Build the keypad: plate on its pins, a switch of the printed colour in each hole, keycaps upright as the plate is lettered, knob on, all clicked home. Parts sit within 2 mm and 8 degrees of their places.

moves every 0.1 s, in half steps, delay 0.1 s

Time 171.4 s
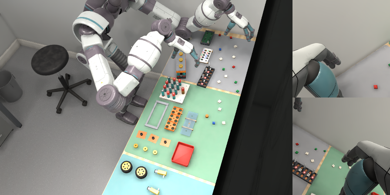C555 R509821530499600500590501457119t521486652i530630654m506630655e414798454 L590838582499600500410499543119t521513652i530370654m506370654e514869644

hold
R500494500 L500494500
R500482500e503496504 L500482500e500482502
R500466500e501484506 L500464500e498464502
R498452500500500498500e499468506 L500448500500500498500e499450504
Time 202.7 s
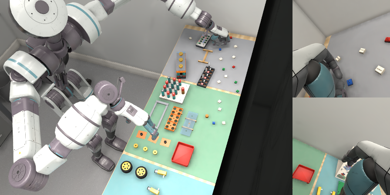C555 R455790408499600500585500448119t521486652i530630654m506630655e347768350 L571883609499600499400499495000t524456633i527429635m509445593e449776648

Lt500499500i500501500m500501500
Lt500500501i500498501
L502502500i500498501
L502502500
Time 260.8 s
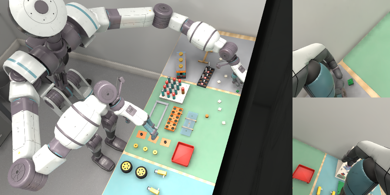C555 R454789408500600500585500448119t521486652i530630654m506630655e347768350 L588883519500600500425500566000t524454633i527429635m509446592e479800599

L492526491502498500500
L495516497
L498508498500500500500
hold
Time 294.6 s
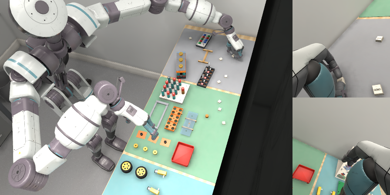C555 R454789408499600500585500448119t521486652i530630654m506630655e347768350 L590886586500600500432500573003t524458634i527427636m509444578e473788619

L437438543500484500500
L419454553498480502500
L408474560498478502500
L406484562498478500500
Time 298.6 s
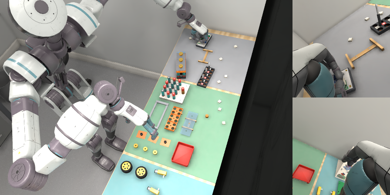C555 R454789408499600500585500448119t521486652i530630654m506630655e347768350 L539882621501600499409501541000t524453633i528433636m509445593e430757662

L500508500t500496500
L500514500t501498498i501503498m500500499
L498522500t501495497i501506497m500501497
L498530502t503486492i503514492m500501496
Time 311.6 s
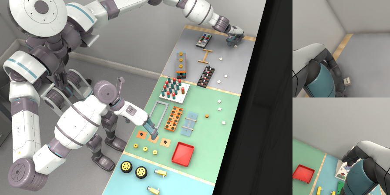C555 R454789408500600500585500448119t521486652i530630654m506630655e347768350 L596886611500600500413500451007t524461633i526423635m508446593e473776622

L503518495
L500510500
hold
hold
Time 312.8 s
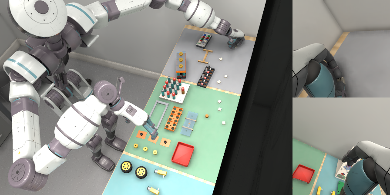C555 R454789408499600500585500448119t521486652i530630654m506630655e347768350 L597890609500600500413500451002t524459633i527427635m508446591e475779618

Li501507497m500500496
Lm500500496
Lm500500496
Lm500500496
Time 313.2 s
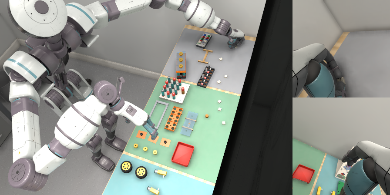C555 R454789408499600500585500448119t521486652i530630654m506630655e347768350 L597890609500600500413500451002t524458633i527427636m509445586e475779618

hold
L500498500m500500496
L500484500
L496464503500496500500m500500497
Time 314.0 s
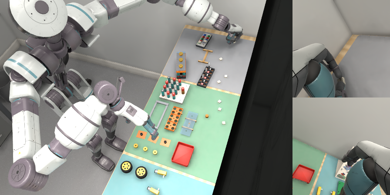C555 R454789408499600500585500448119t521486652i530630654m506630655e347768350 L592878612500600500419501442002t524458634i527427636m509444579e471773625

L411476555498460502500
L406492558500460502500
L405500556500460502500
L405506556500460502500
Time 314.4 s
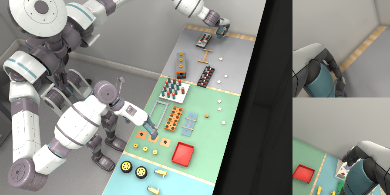C555 R454789408499600500585500448119t521486652i530630654m506630655e347768350 L574873623501600500438501422003t524458634i527427636m509444579e460768639

L411514555498462502500
L422522548498468502500
L446530534500480502500
L469534519
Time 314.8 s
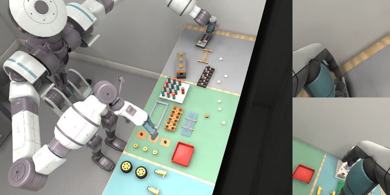C555 R454789408500600500585500448119t521486652i530630654m506630655e347768350 L557876634502600499459500409003t524458634i527427636m509444579e451767648

L489522504
L498508500
hold
L500500500
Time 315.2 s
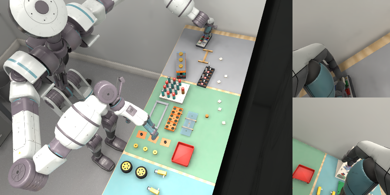C555 R454789408499600500585500448119t521486652i530630654m506630655e347768350 L555880635501600500460500408003t524458634i527427636m509444579e450767649

hold
L500506502498498502500
L500510502
L500512502500498502500
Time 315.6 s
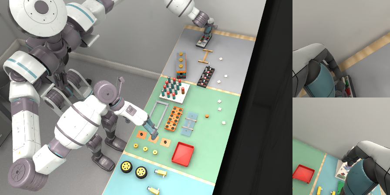C555 R454789408500600500585500448119t521486652i530630654m506630655e347768350 L555881635500600499461499408003t524458634i527427636m509444579e450767648

L500514502
L500514502
L500512500
hold
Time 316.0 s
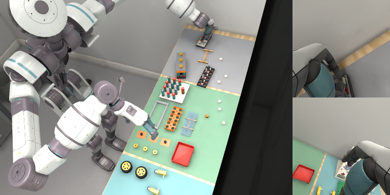C555 R454789408499600500585500448119t521486652i530630654m506630655e347768350 L555883636499600500461500408002t524459634i527427636m509444579e452768647

hold
hold
Lt501496498i501503498
L500502500t500500501i500501500
L500500500t500501500i500499500
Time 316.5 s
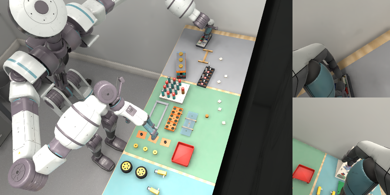C555 R454789408499600500585500448119t521486652i530630654m506630655e347768350 L555883636499600500461500408002t524458634i527427635m509444579e452768647

L500498500
L500494498t500502500i500498500
L500488498t500501500i500498500m500501505
L500488498502500498500m500502509
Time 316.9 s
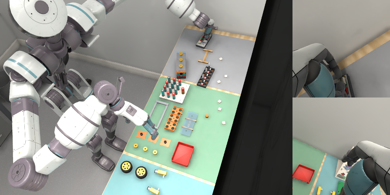C555 R454789408499600500585500448119t521486652i530630654m506630655e347768350 L555883636499600500461500408004t524460634i527426635m509444579e452768647

Lt500497500i500502500m500501513
Lt500494500i500505500
hold
L500502500502500500500t500495500i500505500
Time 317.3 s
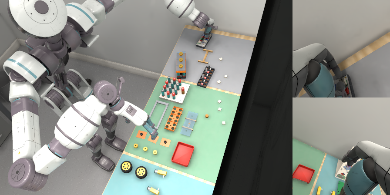C555 R454789408500600500585500448119t521486652i530630654m506630655e347768350 L555881635500600500461501408001t524458634i527427636m509446592e451768648

L500504500t500496500i501505500
L500504500t500496500i501505500
L500504500t500496500
L500508500t500498499i500502499
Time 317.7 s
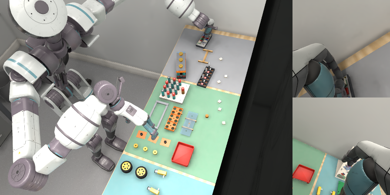C555 R454789408499600500585500448119t521486652i530630654m506630655e347768350 L555882635501600501461501408000t524452634i528433636m509446593e451768647

L500512500t502490494i502510494m500500497
L500518500t502488493i502512493m500501496
L500524500t504481488i504518488
L500522500t504477486i503521486m500500496
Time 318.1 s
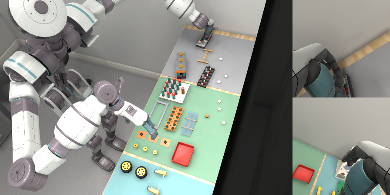C555 R454789408500600500585500448119t521486652i530630654m506630655e347768350 L555883635501600501461502408000t524450632i529435634m509446591e452768647

Lm500500496
Lt505478487m500500496
Lm500500496
Lm500500496
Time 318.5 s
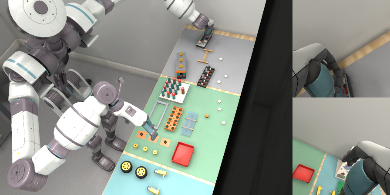C555 R454790408500600500585500448119t521486652i530630654m506630655e347768350 L555883635501600501461502408000t524449632i529436633m509446586e452768646

L500508500m500500496
L500494500i504520487
L500476498t503486491i502513492m500500501
L500460490t502500497i500498498m500500508
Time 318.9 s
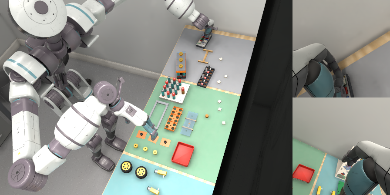C555 R454790408499600500585500448119t521486652i530630654m506630655e347769350 L555883635501600501461502408000t524449632i529436634m509446581e452768647

L499448464500504500500t501511501i498488501m500501509
L501446433500510500500t501512502i498487502m500500508
L503452405500518500500t500510502m500499505
L505464393500522500500e516492489
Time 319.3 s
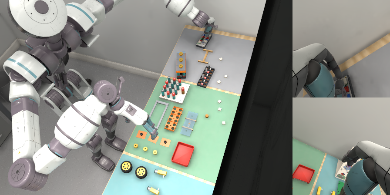C555 R454789409500600500585500448119t521486652i530630654m506630655e347768350 L555875631501600501459501409000t525454632i528429634m509447589e450766649

L504476389500524502500
L506478387498526500500
L504482387498526502500
L503482385498524500500
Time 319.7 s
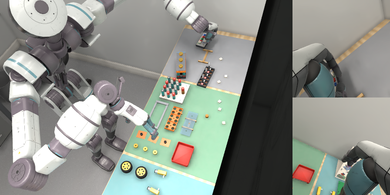C555 R454789408499600500585500448119t521486652i530630654m506630655e347768350 L556867609501600501446502416006t524461633i527423635m509446593e453765646

L503484385498524500500
L503484385498526500500e534498467
L504486387500526502500e537496462
L506490387500524500500e542498455
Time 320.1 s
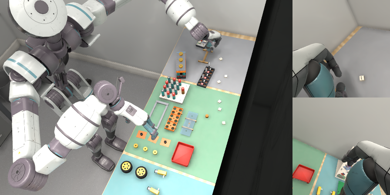C555 R454789408499600500585500448119t521486652i530630654m506630655e347768350 L557863585501600500432501427007t524461633i527423635m509446593e460766639

L506500387498524500500
L504510387498526500500
L502530391498526502500
L503550404498524502500
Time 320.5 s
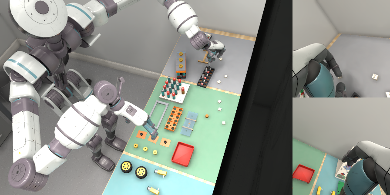C555 R454789408499600500585500448119t521486652i530630654m506630655e347768350 L558862558501600500418501443007t524461633i527423635m509446593e469766630

L503572426498520500500e534520446
L502582451500516498500e527524454
L501572475e518522468
L499556494
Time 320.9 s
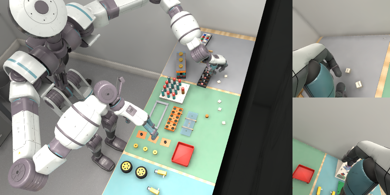C555 R454789408500600500585500448119t521486652i530630654m506630655e347768350 L558875542500600500410500455007t524461633i527423635m509446593e476770618

L500524500
L498510502
hold
L500500500
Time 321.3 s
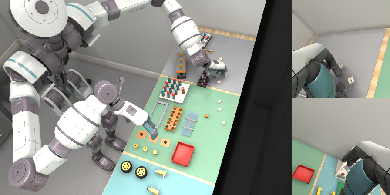C555 R454789408500600500585500448119t521486652i530630654m506630655e347768350 L558883541500600500410500456007t524461633i527423635m509446593e478773616

L502500498
L507506493498500502500
L511514485497500505500
L514522481497500507500
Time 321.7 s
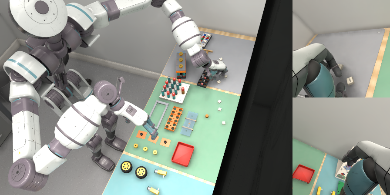C555 R454789408499600500585500448119t521486652i530630654m506630655e347768350 L559884540499600499410499456007t524461633i527423635m509446593e478774615

L514526481497500507500
L510526488
L503520495498500502500
hold
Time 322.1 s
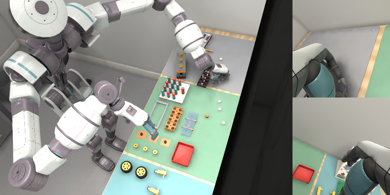C555 R454790408499600500585500448119t521486652i530630654m506630655e347768350 L561889536495600498410495456007t524461633i527423635m509446593e480776610

L498502502
Lt500496500i500502500
Lt500493500i500505500
hold
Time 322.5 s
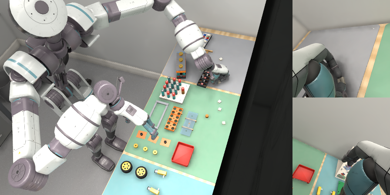C555 R454789409500600500585500448119t521486652i530630654m506630655e347768350 L561890537495600497410494456004t524460633i527424635m509446593e480777610

Li501505500
Lt500500499i500502499
Lt501497497i501504497m500500498
Lt501494496i501506496m500501496
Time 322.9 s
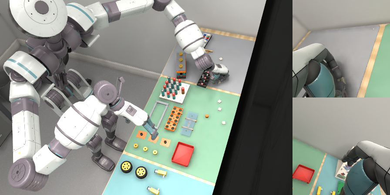C555 R454789408499600500585500448119t521486652i530630654m506630655e347768350 L561889537495600497410494456001t524458634i527426636m509446593e480776610

hold
Lt501493497i501507497m500500496
Lm500500496
Lm500500496
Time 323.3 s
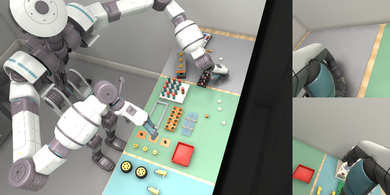C555 R454789408499600500585500448119t521486652i530630654m506630655e347768350 L561890536495600497410494456001t524458633i527426635m509446588e480777610

Lm500500496
hold
L500496500m500500496
L500482500
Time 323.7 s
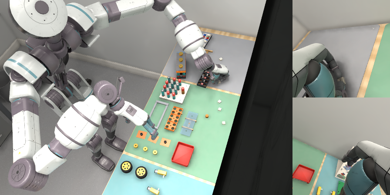C555 R454789408499600500585500448119t521486652i530630654m506630655e347768350 L561890537495600497410494456001t524458633i527426635m509446583e480777610

L500462500e496480511
L499436506500498500500m500499498e492470520
L497418517500494500500e486466531
L491412537500486500500e480466543
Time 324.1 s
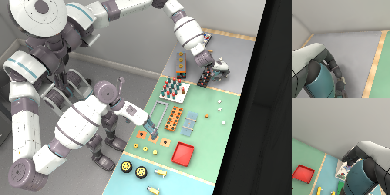C555 R454789408500600500585500448119t521486652i530630654m506630655e347768350 L561882537495600497410495456001t524458633i527426635m509446580e479773612

L489414557500480502500m500499499
L487426576500478502500
L484442591500478502500
L478466604500478502500
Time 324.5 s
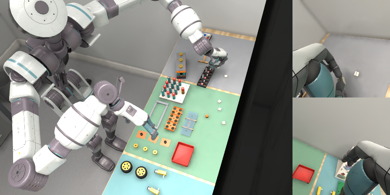C555 R454789408500600500585500448119t521486652i530630654m506630655e347768350 L558863550496600496418495444002t524458633i527426635m509445579e473767623

L479480608500478500500
L480492610502478500500
L479500608502478502500
L479506608500478502500
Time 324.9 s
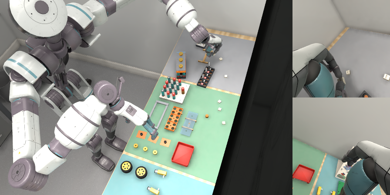C555 R454789409500600500585500448119t521486652i530630654m506630655e347768350 L554859572497600496427495431002t524458633i527426635m509445579e463765636

L481508608500476500500
L480510610500476500500
L480512610502478500500
L479516608502478500500
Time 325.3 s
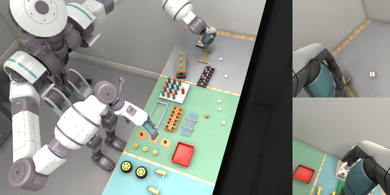C555 R454789408500600500585500448119t521486652i530630654m506630655e347768350 L550861595497600495440494420002t524458633i527426635m509445579e453765646

L479522606500478500500
L481530606500478502500
L482538602500478500500
L483554587502482500500
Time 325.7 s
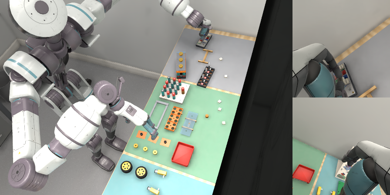C555 R454789408500600500585500448119t521486652i530630654m506630655e347768350 L546865615498600495451494413002t524458633i527426635m509445579e444764653

L486562570502488500500
L492558542500494500500
L498544519
L499524504
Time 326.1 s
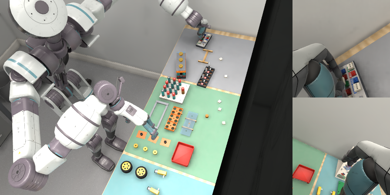C555 R454789409500600500585500448119t521486652i530630654m506630655e347768350 L543878630498600494460494408002t524458633i527426635m509445579e443765654

L498508500502500500500
hold
hold
hold
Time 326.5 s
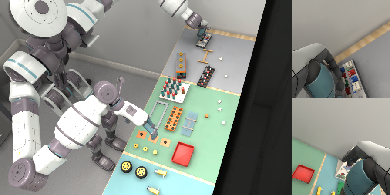C555 R454789408500600500585500448119t521486652i530630654m506630655e347768350 L543880630498600495460495408002t524458633i527426635m509445579e443765654

hold
L502500500
L502498500
L502498500
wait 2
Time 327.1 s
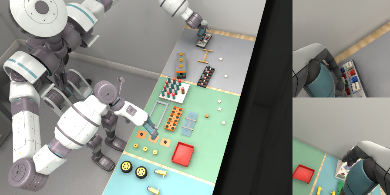C555 R454789408499600500585500448119t521486652i530630654m506630655e347768350 L543880630498600495460495408002t524458633i527426635m509445579e444765653

L500504500500496500500
L500508502500494500500
L500512502
L500514502500498500500
L500514500
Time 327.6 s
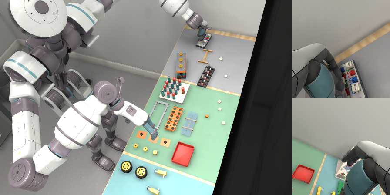C555 R454789408499600500585500448119t521486652i530630654m506630655e347768350 L543881630498600495463495407002t524458633i527426635m509445579e445766653

L500512500
hold
hold
hold
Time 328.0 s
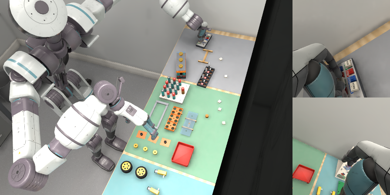C555 R454789408500600500585500448119t521486652i530630654m506630655e347768350 L543883630498600495463495407002t524458633i527426635m509445579e446766652

Lt501496499i501503499
L500500500t500500501i500501500
Lt500501500i500499500
L500498500
L500494498502500500500t500502500i500498500
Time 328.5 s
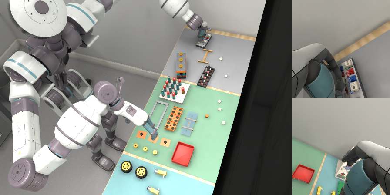C555 R454789408499600500585500448119t521486652i530630654m506630655e347768350 L543883630498600495463495407002t524458634i527426636m509445579e445766652

L500488498504500499500t500501500m500501505
L500490498504500499500m500500507
L500494500504500499500t500497500i500502500m500501513
L500500500505500497500t500494500i500505500
